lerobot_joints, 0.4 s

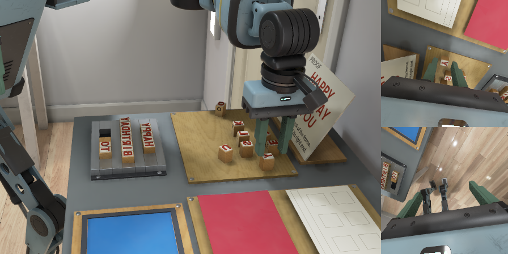R joints 143 49 -87 126 -68 97 -101, 387 -192 194, 0 0 -100, 0 -100 0, 110. L joints 122 17 -92 49 91 -89 -8, 679 186 50, -1 0 -100, -64 -77 0, 32. Torso joints 339. Base. Camera 963 -470 493, -50 71 -51, 81 59 4
{"right_j1.pos": 142.7, "right_j2.pos": 49.2, "right_j3.pos": -86.8, "right_j4.pos": 125.8, "right_j5.pos": -67.5, "right_j6.pos": 97.2, "right_j7.pos": -101.5, "right_grip.pos": 100, "left_j1.pos": 121.8, "left_j2.pos": 17.0, "left_j3.pos": -91.8, "left_j4.pos": 48.7, "left_j5.pos": 91.4, "left_j6.pos": -89.1, "left_j7.pos": -8.2, "left_grip.pos": 29, "t1.pos": 339.2, "forward.pos": 0.0, "left.pos": 0.0, "turn_left.pos": 0.0}

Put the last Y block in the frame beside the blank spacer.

{"right_j1.pos": 142.7, "right_j2.pos": 49.2, "right_j3.pos": -86.8, "right_j4.pos": 125.9, "right_j5.pos": -67.5, "right_j6.pos": 97.2, "right_j7.pos": -101.5, "right_grip.pos": 100, "left_j1.pos": 119.8, "left_j2.pos": 17.2, "left_j3.pos": -91.9, "left_j4.pos": 49.0, "left_j5.pos": 90.3, "left_j6.pos": -87.3, "left_j7.pos": -8.0, "left_grip.pos": 29, "t1.pos": 339.2, "forward.pos": -0.1, "left.pos": -0.1, "turn_left.pos": 0.0}
